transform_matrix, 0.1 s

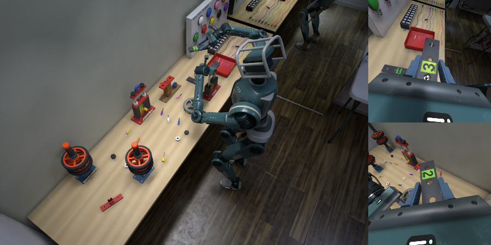R 463 -298 379, 71 45 -55, 54 -84 1, 44. L 351 -234 265, -20 -82 -53, -97 24 -1, 44. Base. Camera 80 1146 1521, 20 -55 -81, -95 -32 -1
right matrix: 0.453 0.544 0.706 0.463 0.307 -0.839 0.450 -0.298 0.837 0.013 -0.547 0.379; gripper: 0.044
left matrix: -0.134 -0.971 -0.200 0.351 -0.517 0.241 -0.821 -0.234 0.845 -0.006 -0.534 0.265; gripper: 0.044
base: 0.000 0.000 0.000

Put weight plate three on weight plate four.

right matrix: 0.449 0.544 0.709 0.462 0.305 -0.839 0.451 -0.297 0.840 0.014 -0.542 0.380; gripper: 0.034
left matrix: -0.133 -0.971 -0.201 0.350 -0.514 0.241 -0.823 -0.233 0.848 -0.007 -0.531 0.249; gripper: 0.034
